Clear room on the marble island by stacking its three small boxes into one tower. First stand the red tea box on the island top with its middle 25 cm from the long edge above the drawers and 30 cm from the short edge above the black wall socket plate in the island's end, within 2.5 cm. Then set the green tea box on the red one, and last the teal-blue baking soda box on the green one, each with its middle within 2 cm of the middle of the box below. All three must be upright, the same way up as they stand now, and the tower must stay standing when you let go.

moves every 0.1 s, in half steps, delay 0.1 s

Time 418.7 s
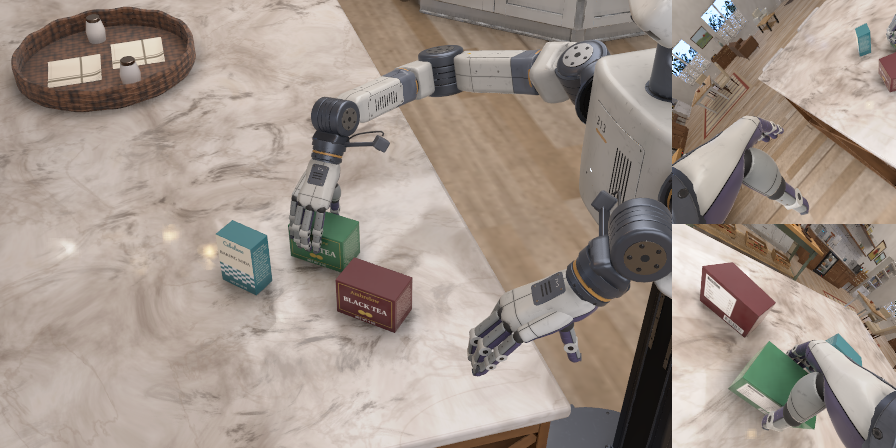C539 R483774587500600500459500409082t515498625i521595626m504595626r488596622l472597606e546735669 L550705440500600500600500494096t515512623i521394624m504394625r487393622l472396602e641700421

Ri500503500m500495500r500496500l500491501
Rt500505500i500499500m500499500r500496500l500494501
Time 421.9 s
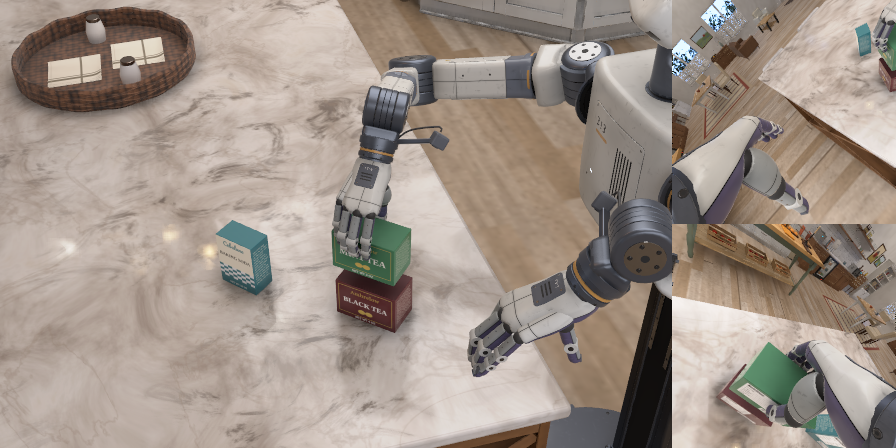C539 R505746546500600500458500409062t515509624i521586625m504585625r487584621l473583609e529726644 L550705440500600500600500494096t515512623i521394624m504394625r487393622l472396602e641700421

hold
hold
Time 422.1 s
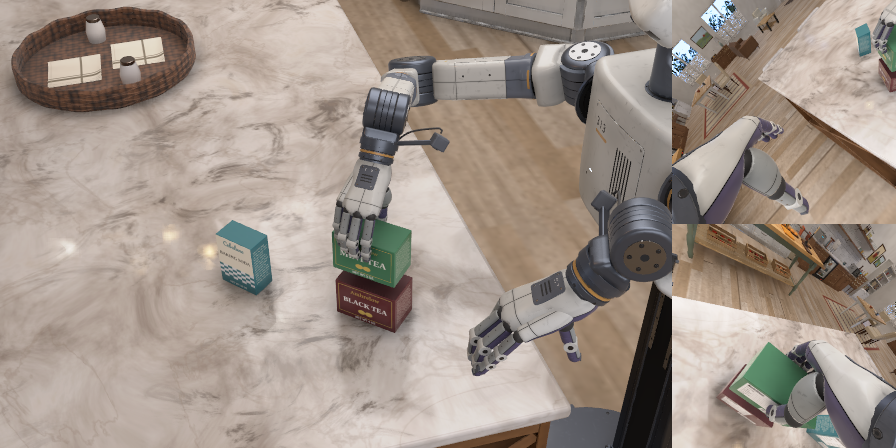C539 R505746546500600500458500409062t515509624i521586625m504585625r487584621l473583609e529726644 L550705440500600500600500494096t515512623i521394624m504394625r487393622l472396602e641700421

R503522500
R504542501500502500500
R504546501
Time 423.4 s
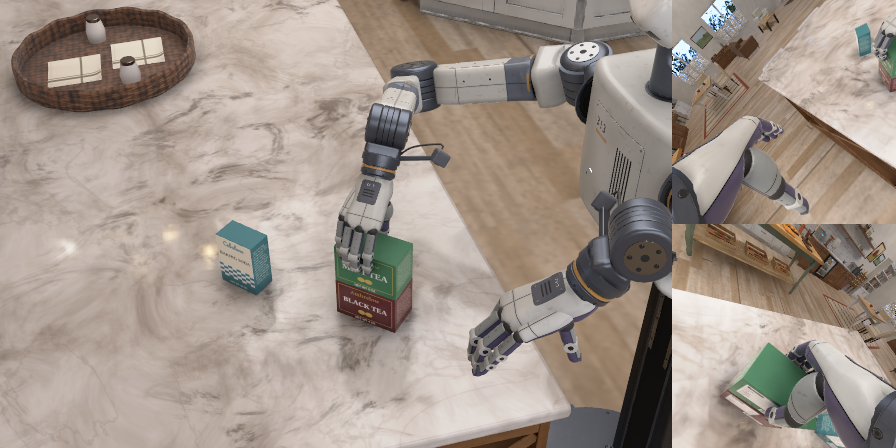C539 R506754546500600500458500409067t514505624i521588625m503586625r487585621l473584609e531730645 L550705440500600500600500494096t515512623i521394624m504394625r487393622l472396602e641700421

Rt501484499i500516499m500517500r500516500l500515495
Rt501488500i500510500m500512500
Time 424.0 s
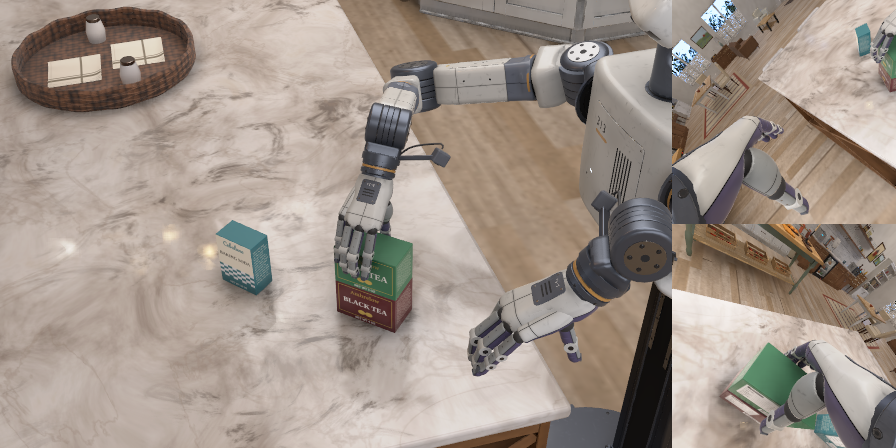C539 R506754546500600500458500409095t515492624i521602625m503602626r487602621l472602604e530730645 L550705440500600500600500494096t515512623i521394624m504394625r487393622l472396602e641700421

R496430502
R489412505
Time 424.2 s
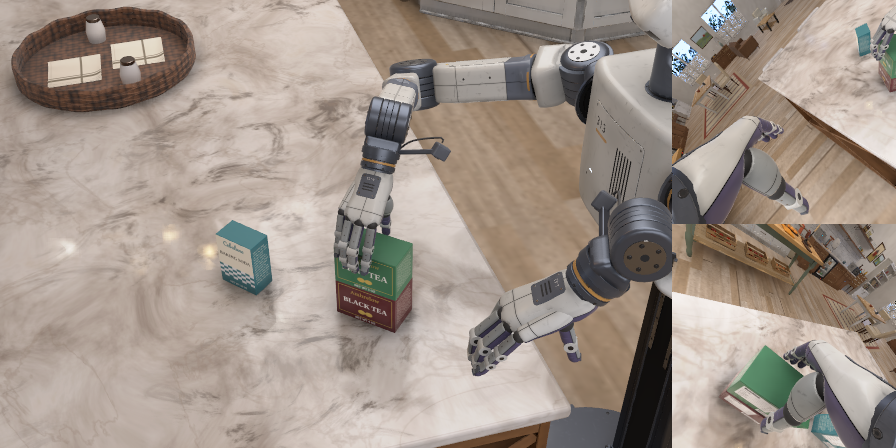C539 R506749546500600500458500409095t515492624i521602626m504602626r487602621l472602604e530729645 L549705440500600500600500494096t515512623i521394624m504394625r487393622l472396602e641700421

R464420514500502500500
R433442526
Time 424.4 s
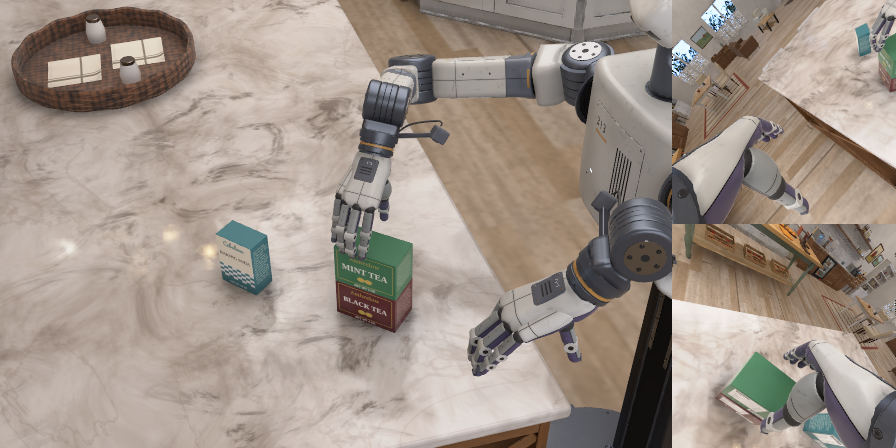C539 R504741546500600500458500409095t515492624i521602626m504602626r487602621l472602604e529725644 L550705440500600500600500494096t515512623i521394624m504394625r487393622l472396602e641700421

R408478538500504500500
R396504544500504500500
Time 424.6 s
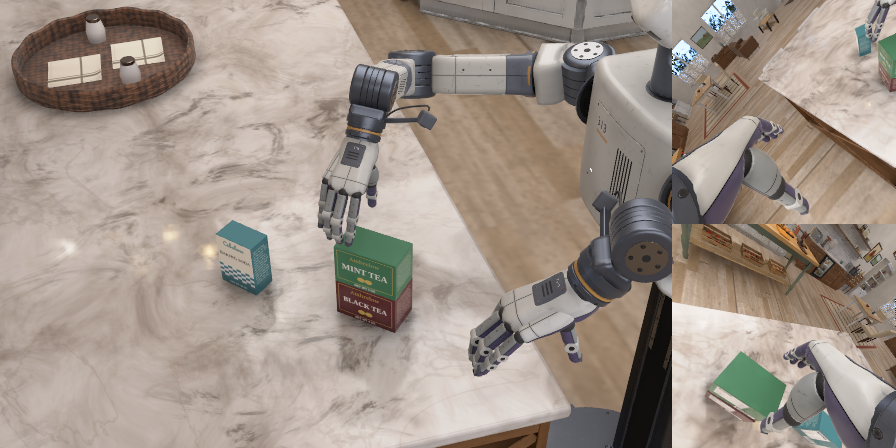C539 R497736549500600500457500410095t515492624i521602626m504602626r487602621l472602604e528722643 L550705440500600500600500494096t515512623i521394624m504394625r487393622l472396602e641700421

R394522543500506500500e500496503
R395528541500506500500
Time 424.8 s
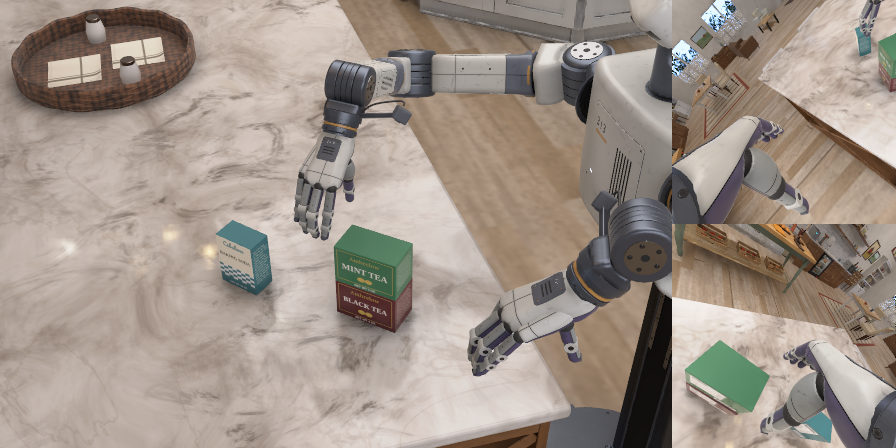C539 R487737553500600500455500410095t515492624i521602626m504602626r487602621l472602604e528721644 L550705440500600500600500494096t515512623i521394624m504394625r487393622l472396602e641700421

R396530540
R396530540499504502500
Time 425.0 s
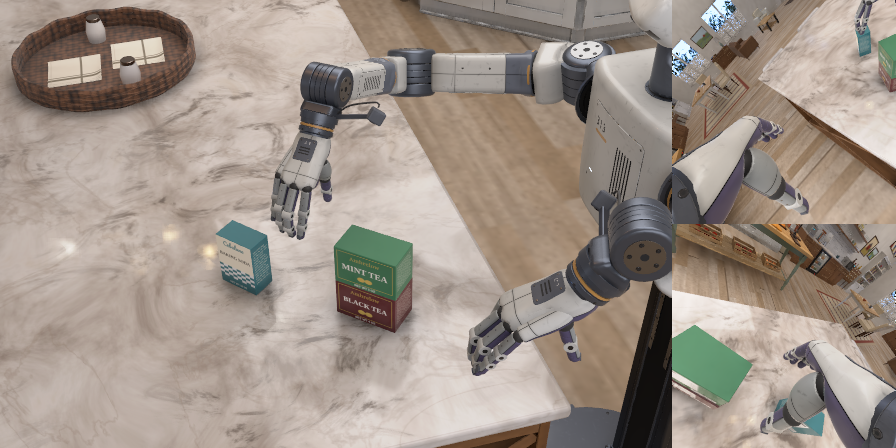C539 R477739557501600500454500411095t515492624i521602626m504602626r487602621l472602604e528721643 L550705440500600500600500494096t515512623i521394624m504394625r487393622l472396602e641700421

R395532541499506502500
R397532542
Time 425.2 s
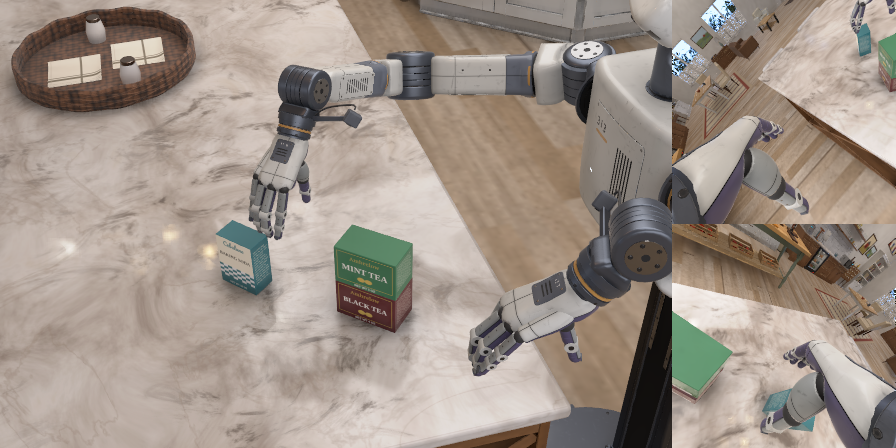C539 R467742561501600500453500412095t515492624i521602626m504602626r487602621l472602604e527721642 L550705440500600500600500494096t515512623i521394624m504394625r487393622l472396602e641700421

R405536538502504501500
R415536533502504501500
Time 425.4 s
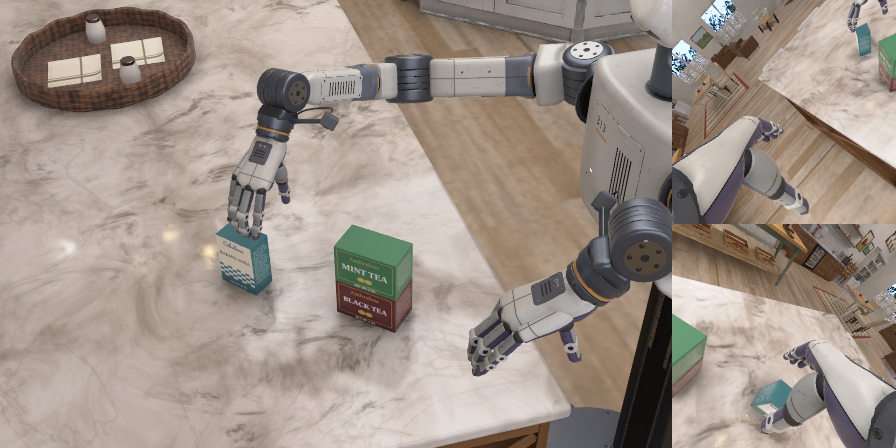C539 R457746565501600499451500413095t515492624i521602626m504602626r487602621l472602604e526721639 L549705440500600500600500494096t515512623i521394624m504394625r487393622l472396602e641700421

R437538524
R457538516500504503500
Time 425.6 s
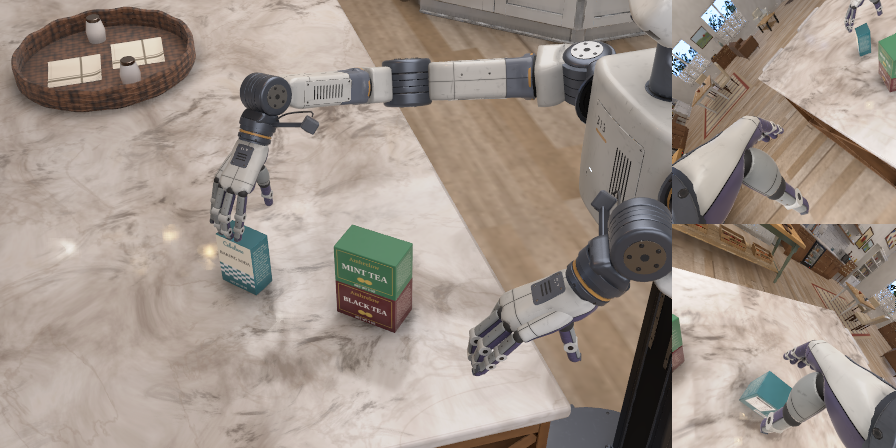C539 R450749568501600500450500413095t515492624i521602626m504602626r487602621l472602604e525721634 L550705440500600500600500494096t515512623i521394624m504394625r487393622l472396602e641700421

R477528508
hold
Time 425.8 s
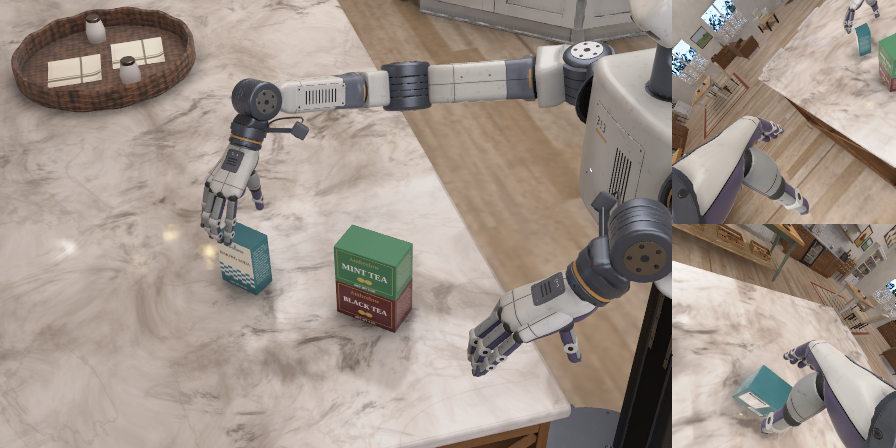C539 R446753569501600500449500414095t515492624i521602626m504602626r487602621l472602604e525721631 L549705440500600500600500494096t515512623i521394624m504394625r487393622l472396602e641700421

hold
hold
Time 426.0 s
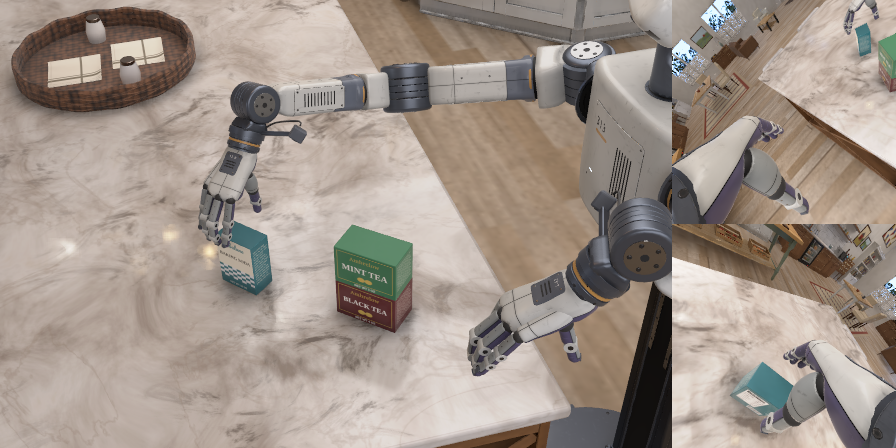C539 R445754570500600500449500414095t515492624i521602626m504602626r487602621l472602604e525722631 L549705440500600500600500494096t515512623i521394624m504394625r487393622l472396602e641700421

hold
R500530500t500510501i500494500m500493500r500491500l501494503
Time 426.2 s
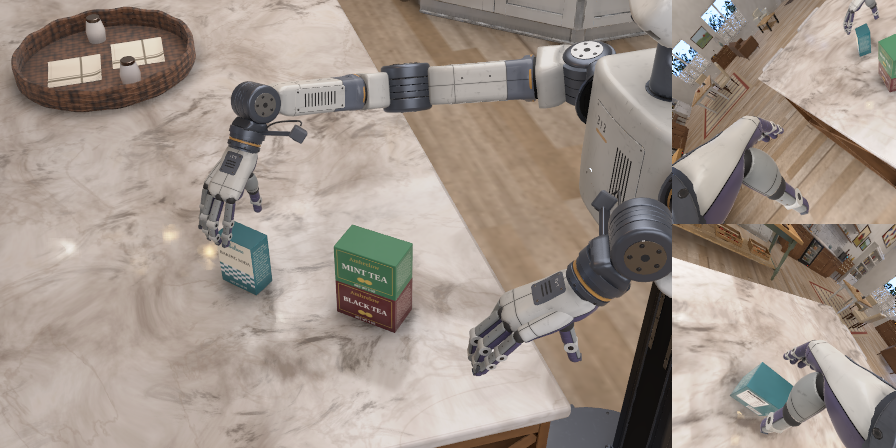C539 R445754570500600500449500414095t515492624i521602626m504602626r487602621l472602604e525722631 L550705440500600500600500494096t515512623i521394624m504394625r487393622l472396602e641700421

R500556500t500513501i500490500m500489500r500487500l501491504
R500566500t500511500i500490499m500489500l501491504
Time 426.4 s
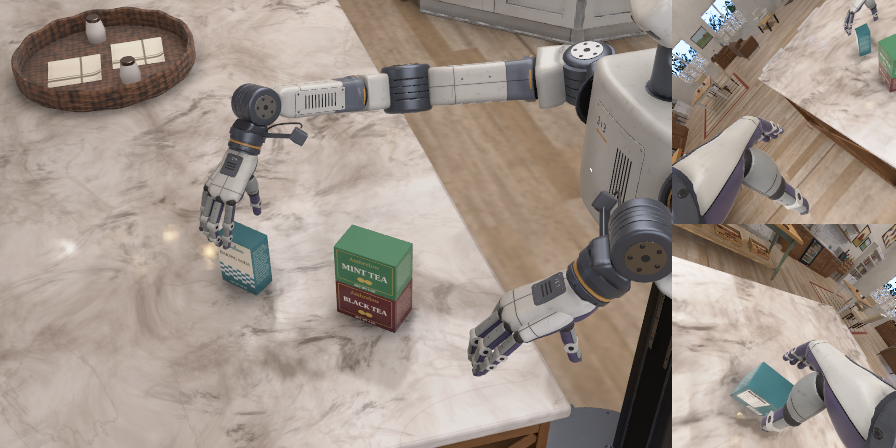C539 R445756570500600500449500414085t515498625i521597626m504598626r487597621l472598605e525722631 L550705440500600500600500494096t515512623i521394624m504394625r487393622l472396602e641700421

R500550500t500502499i500498499m500496499l500497501
R500530500i500501500l500497501
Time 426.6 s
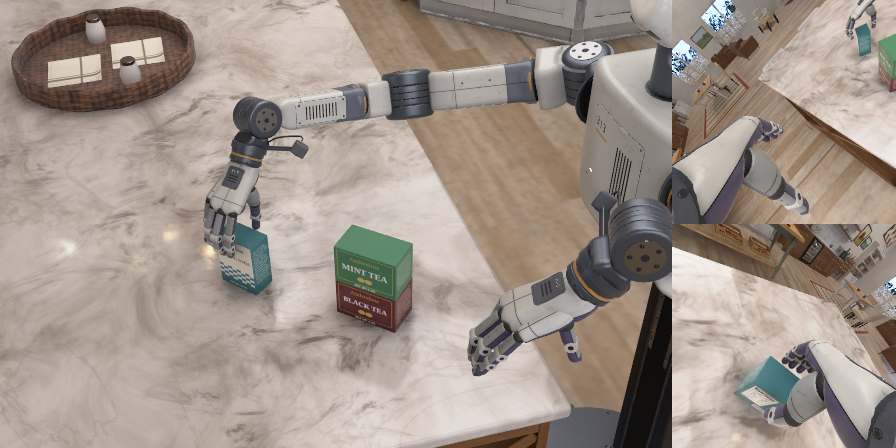C539 R445763570500600500449500414071t515505625i521591625m504591626r487590621l473593608e525726631 L549705440500600500600500494096t515512623i521394624m504394625r487393622l472396602e641700421

Rt500507500i500496500m500497500
Rt500502500i500496500m500497500
